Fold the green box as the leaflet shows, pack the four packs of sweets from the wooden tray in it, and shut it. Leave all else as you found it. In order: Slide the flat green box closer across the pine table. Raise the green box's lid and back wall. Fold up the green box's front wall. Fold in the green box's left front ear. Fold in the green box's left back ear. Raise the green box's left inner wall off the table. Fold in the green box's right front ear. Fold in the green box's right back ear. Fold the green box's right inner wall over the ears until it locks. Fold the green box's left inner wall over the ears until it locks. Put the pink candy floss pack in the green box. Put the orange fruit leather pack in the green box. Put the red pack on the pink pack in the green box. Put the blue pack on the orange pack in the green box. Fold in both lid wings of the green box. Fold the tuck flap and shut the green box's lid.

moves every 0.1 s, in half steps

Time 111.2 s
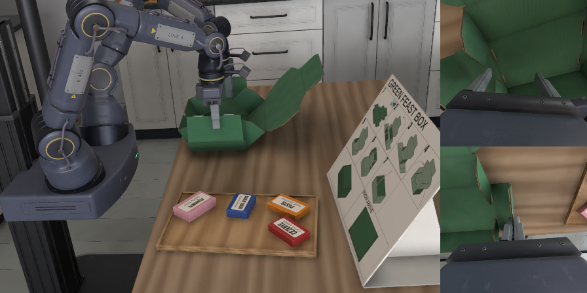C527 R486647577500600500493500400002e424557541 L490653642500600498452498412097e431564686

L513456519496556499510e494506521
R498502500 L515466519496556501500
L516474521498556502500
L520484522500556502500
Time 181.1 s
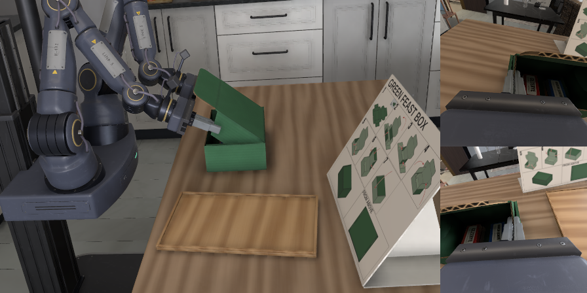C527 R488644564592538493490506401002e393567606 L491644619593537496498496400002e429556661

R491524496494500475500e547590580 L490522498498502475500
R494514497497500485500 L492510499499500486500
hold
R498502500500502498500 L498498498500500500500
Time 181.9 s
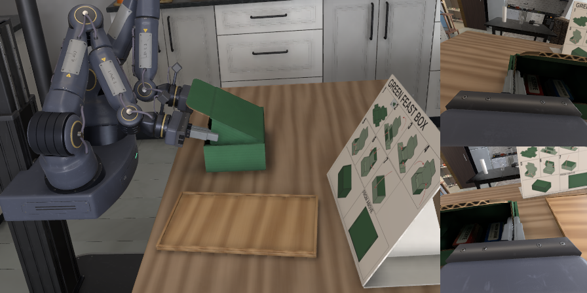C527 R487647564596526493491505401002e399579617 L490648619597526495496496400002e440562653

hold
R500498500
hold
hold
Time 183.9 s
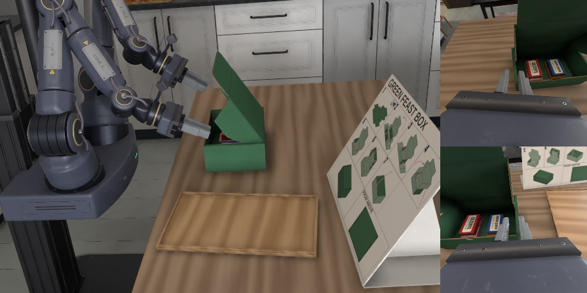C527 R481644563590543497496501400020e388561599 L478633624583555490478516404020e396552680

R499504492500488512500 L482448507530528512500
R499504492497488514489 L486446497532530512504
R499504492497490514500 L487444481535534508500
R499504492499488514495 L488440463538538505507
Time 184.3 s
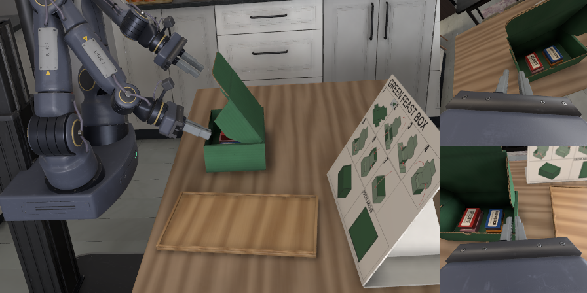C527 R481645562585552504505499400005e390554585 L475621623576564486456535417020e384555687

R499504492499488514500 L493438450538540503500
R500504490499488514500 L494438442538542501506
R501502494500490512500 L498440443539542499500
R501502496499494508500e499492461 L502444442538542501504
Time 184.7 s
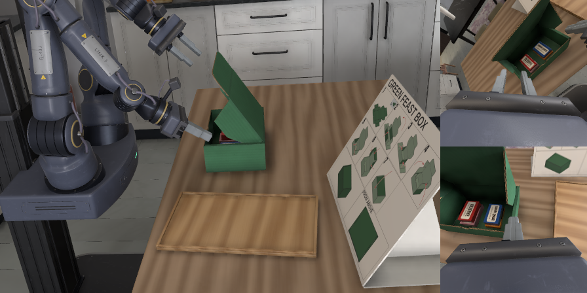C527 R482646560579560511513500401000e390548567 L474608612570569483434554447030e389553685

R498500498 L513456439536542504500
L526470438533544508505
L538482438529544509500
L541492442525538511500
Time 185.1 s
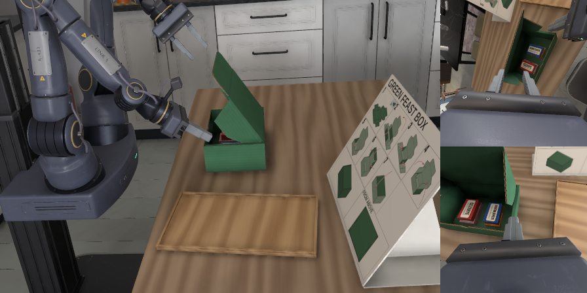C527 R482646560578561511514499401000e390548566 L479601598560578480420558486039e402551676

L533498455519530508500
L521500471511520504500
L510498488506510503500
hold
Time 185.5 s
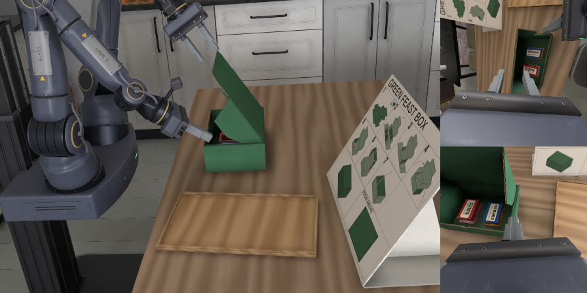C527 R482646560578562511514500401000e390548566 L485601591552583479416554505039e411551669

L498498500
L498498500500500498500
L498498500
hold
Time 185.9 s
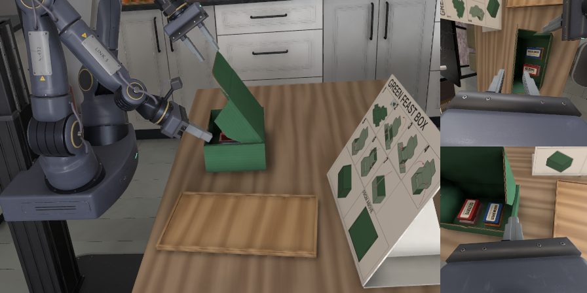C527 R482646560578561511514500401000e390548566 L485601591553583479416555505039e411551669

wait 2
R498500502
hold
R498498502
hold
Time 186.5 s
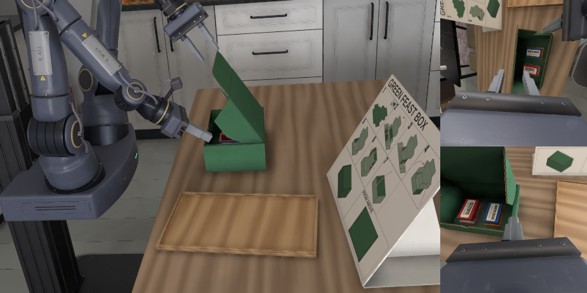C527 R482646560578562511514500401000e390548566 L485601591553583479416555505039e411551669

hold
R498502500 L502506498
R500506500 L509514497500500500492
R500512500 L515526495
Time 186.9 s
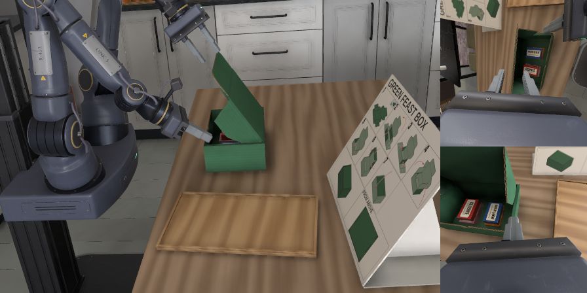C527 R482647560578562511514500401000e391548567 L486602591553583479416555505039e412551668

R500516500 L520532491500500500480
R498518500 L520534491
R498514500 L518530493500500500475
R498508502 L513522496
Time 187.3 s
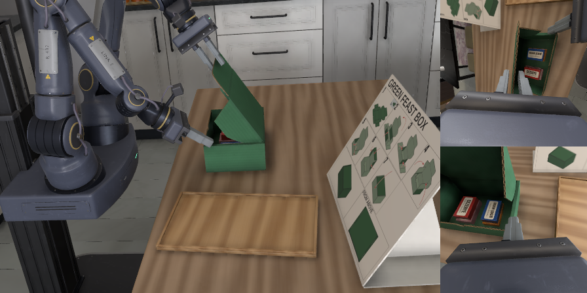C527 R482651560578561511514500401000e396550572 L491610589552583480416554505014e416551665

R498506502 L509512497500500500486
L502504498
R498506500
hold
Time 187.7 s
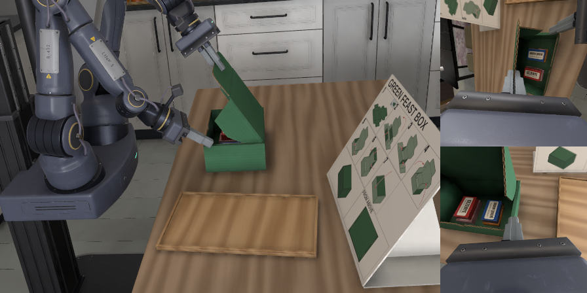C527 R482651560579561511514500401000e397550573 L492611589552583480416554505002e417551665

L498502498500500498500
L498502500499500492500
L496504499499500486500
L494508499499500473500
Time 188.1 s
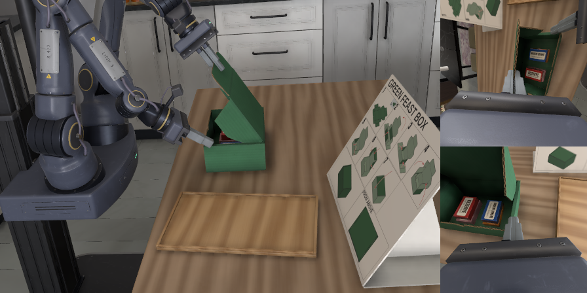C527 R482651560579561511514500401000e397550573 L491612589557580479419559505002e416551665

L492512501499500461500
L490514500498500455500
L492516501499500451500
L494516501499500451500
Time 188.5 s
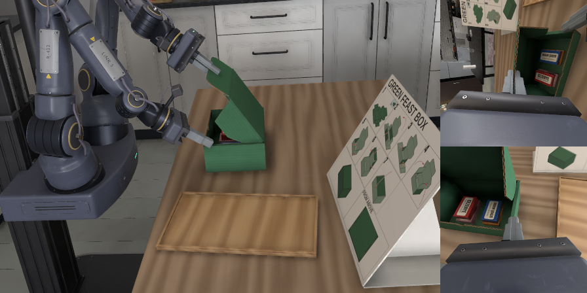C527 R482651560579561511514500401000e397550573 L489614589579557478442581504002e410550666

L496518501499498451500
L498518502499498451500
L500518500499498451500
L502518500499498451500
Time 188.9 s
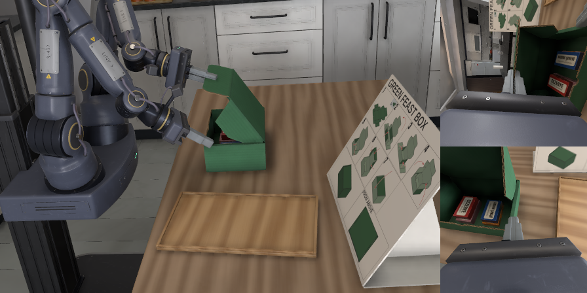C527 R482651560579561511514500401000e397550573 L487618589594524476476597501002e414550657

L502518500499498451500
L504518499499498451500
L504518499497498451500
L504518499496498453500
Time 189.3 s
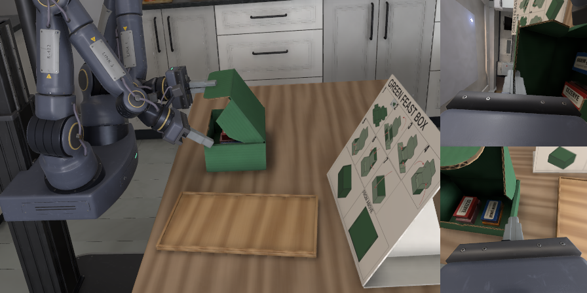C527 R482651560579561511514500401000e397550573 L488621589596487476513599499002e429557634

L506516499497498459500e540562389
L504510499499498471500e514546413
L502506500499498482500e504530444
hold
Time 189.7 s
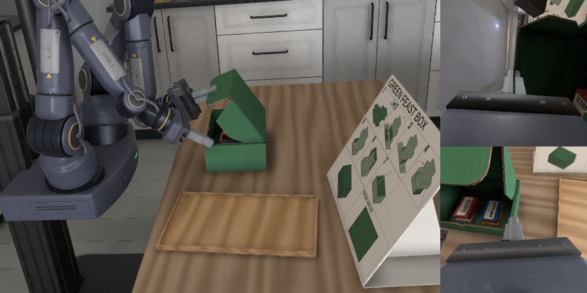C527 R482651560579561511514500401000e397550573 L488624589590464476536593498002e435568616

L500500500
hold
hold
L500496500499498506500e487488504
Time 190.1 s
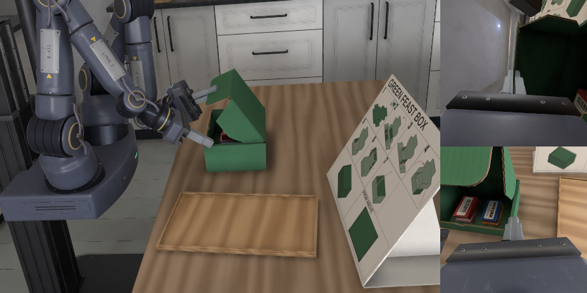C527 R482651560579561511514500401000e397550573 L488624589590464476537593498002e435568615

L500494500501498514500e469472517
L498488500501498527500e447448545
L498484500501498539510e436434582
L496482501502498547509
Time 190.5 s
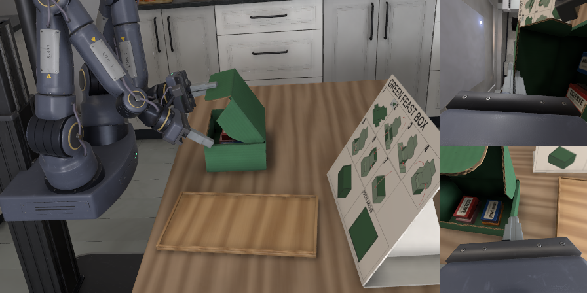C527 R482651560579561511514500401000e397550573 L488621589596487476513599499002e425558626

L491480503504498547530
L481476507502498543500
L470472507503498541540
L464466508501498537500
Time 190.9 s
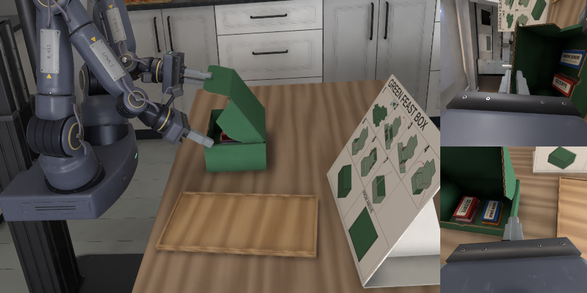C527 R482651560579561511514500401000e397550573 L483616590595520478480598502018e410549652

L466460506503496531540
L486452501506490525529
L509448494507484519500
L524452490507482516500
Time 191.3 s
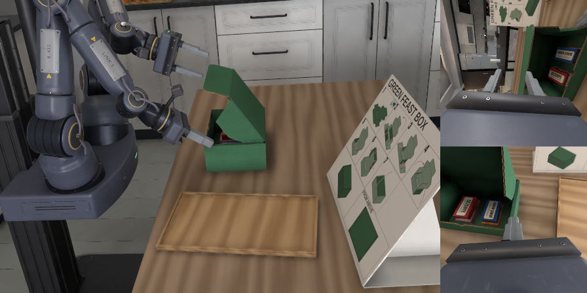C527 R482651560579561511514500401000e397550573 L482605590592537487463593502051e403548663

L532464492509484516500
L537496497507488516500
L535528498503494517500
L518550499500498520500
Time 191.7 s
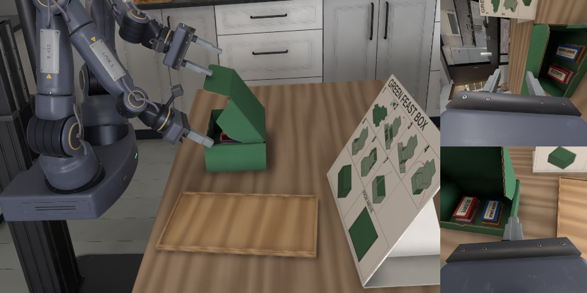C527 R482651560579561511514500401000e397550573 L490607589587549495451587503054e407548658

L498562500500500522500
L492568501501502527500
L494570501503500531500
L500570500503500531500
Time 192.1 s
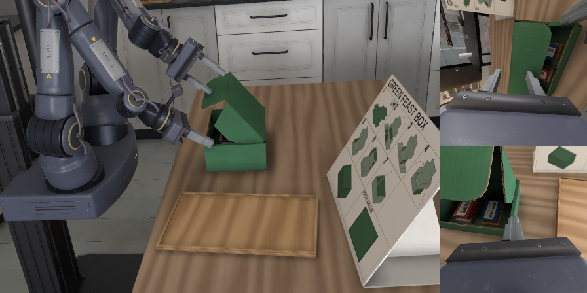C527 R482651560579561511514500401000e397550573 L488621589575567496434575504054e411549655

L506570501503500531500
L508568499502500533500
L506564501503500531500
L504560501501500527500
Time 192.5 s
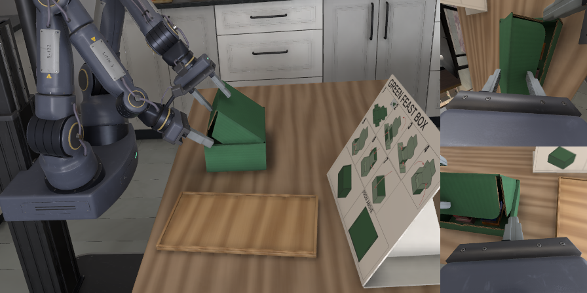C527 R482651560579561511514500401000e397550573 L489636589556582496418557505054e419551651

L502552500502500523503
L500544502502500523500
L498542502502500523505
L491536503501500518500
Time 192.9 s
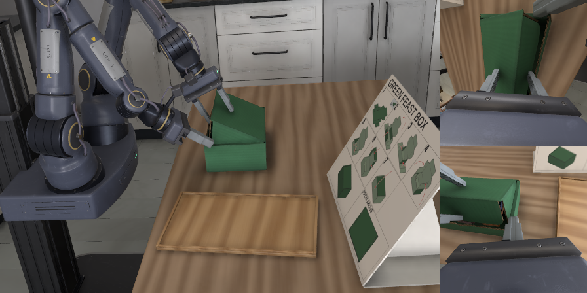C527 R482651560579561511514500401000e397550573 L489645589542591497409542506060e427554648

L481528503501500514500
L475526504
L473526503
L479526502
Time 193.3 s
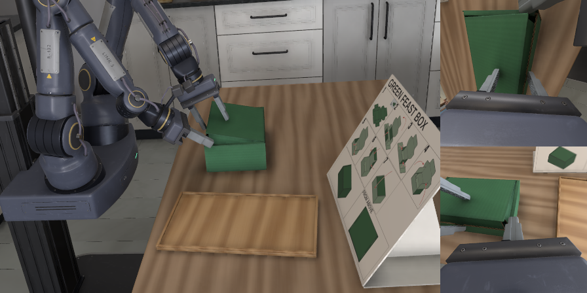C527 R482651560579561511514500401000e397550573 L484650589538593497408538506060e428555648

L487530502
L493528503
L496520501
L498512502
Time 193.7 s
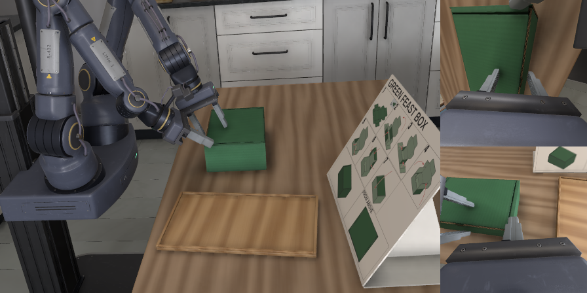C527 R482651560579561511514500401000e397550573 L483655589538593498408538506060e429555646

L498508502
hold
hold
hold
R496492499 L496488501500500502503
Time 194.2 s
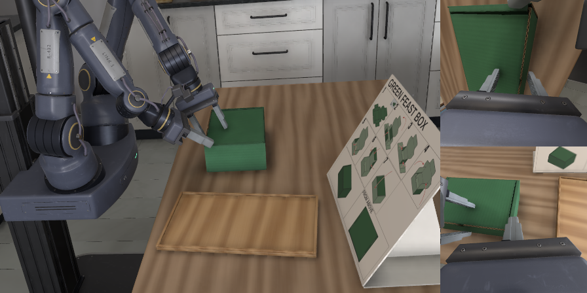C527 R482651560579561511514500401000e397550573 L483656589538593498408538506060e429556645

R496476499500500502516 L491470503500498502506
R492456490501498496500 L488442500
R487442481502496490540e431486433 L484422499500500500509
R481438472503496486540e425492433 L482410501
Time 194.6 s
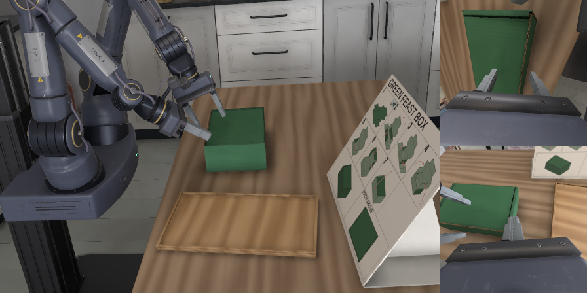C527 R481643558580559513516500401006e386547561 L481645589537593498407537506069e425553650

R479442470503496484540e430498451 L481412503
R484458477503498486529e450502475 L486434501
R489472484500500490500e466504488 L492456501
R494486491499500496500e484502497 L496478501
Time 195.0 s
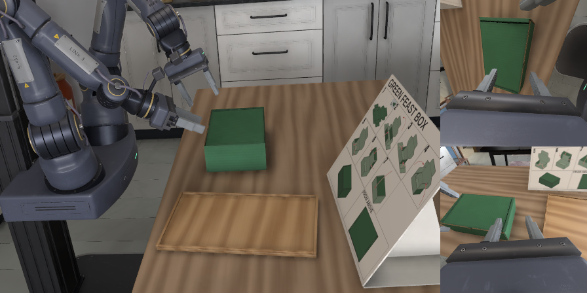C527 R477633553585550515518500402050e374548553 L478630589537593498407537506069e419551655

Re496500501
hold
hold
hold
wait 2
